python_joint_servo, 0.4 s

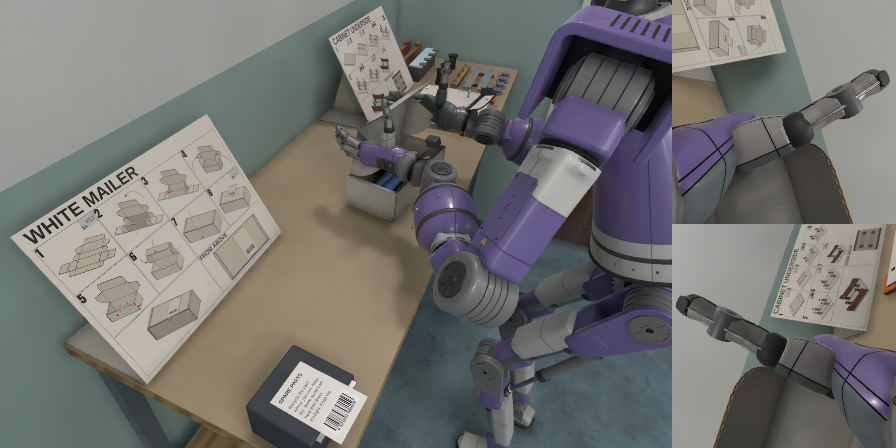R joints 12 12 -17 122 -30 -14 142, 493 -72 1003, 63 74 24, 78 -61 -16, 76, tips 123 19 41, 19 103 125, 4 116 124, -13 115 119. L joints 32 41 -49 123 119 47 15, 491 82 1003, 67 -70 24, -74 -65 17, 81, tips 123 -20 41, 21 -115 120, 4 -117 124, -15 -113 119. Torso joints 445. Base. Camera 18 858 1455, 46 -62 -63, -81 -59 -1
right.servo_j([0.217, 0.207, -0.296, 2.128, -0.522, -0.245, 2.485])
right.gripper.move(0.076)
right.move_thumb(0.123, 0.019, 0.041)
right.move_index(0.019, 0.103, 0.125)
right.move_middle(0.004, 0.116, 0.124)
right.move_ring(-0.013, 0.115, 0.119)
left.servo_j([0.559, 0.715, -0.853, 2.152, 2.076, 0.818, 0.268])
left.gripper.move(0.081)
left.move_thumb(0.123, -0.020, 0.041)
left.move_index(0.021, -0.115, 0.120)
left.move_middle(0.004, -0.117, 0.124)
left.move_ring(-0.015, -0.113, 0.119)
torso.move(0.445)
base.move(0.000, 0.000, 0.000)

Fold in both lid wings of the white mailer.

right.servo_j([0.204, 0.198, -0.285, 2.140, -0.496, -0.234, 2.507])
right.move_thumb(0.124, 0.019, 0.041)
left.servo_j([0.543, 0.729, -0.832, 2.151, 2.047, 0.779, 0.359])
left.move_thumb(0.123, -0.021, 0.041)
left.move_ring(-0.015, -0.114, 0.119)
